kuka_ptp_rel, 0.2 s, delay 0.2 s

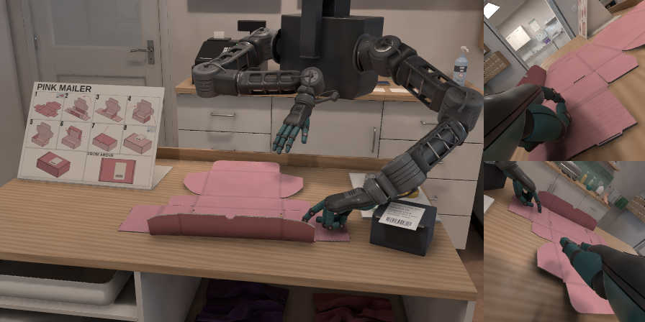R joints 74 3 -94 120 34 -105 101, 341 126 74, 7 0 -100, 99 15 7, 25, tips 59 103 74, 26 139 101, 4 147 108, -16 138 104. L joints 46 64 -57 73 124 -47 -69, 605 407 -10, 16 -19 -97, -63 73 -25, 0, tips 33 -78 95, 30 -114 119, 5 -40 64, -10 -37 59. Torso joints 323. Base. Camera 1517 919 547, -71 -61 -34, -66 76 0

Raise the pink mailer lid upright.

R: GRIP(0.0)
R: SET_thumb({thumb_x -15.9, thumb_y -13.1, thumb_z 9.6})
R: SET_index({index_x 1.3, index_y -12.5, index_z 7.7})
R: SET_middle({middle_x 0.7, middle_y -55.7, middle_z -44.4})
R: SET_ring({ring_x 4.7, ring_y -68.5, ring_z -35.6})
L: SET_index({index_x 0.0, index_y 1.8, index_z 0.2})
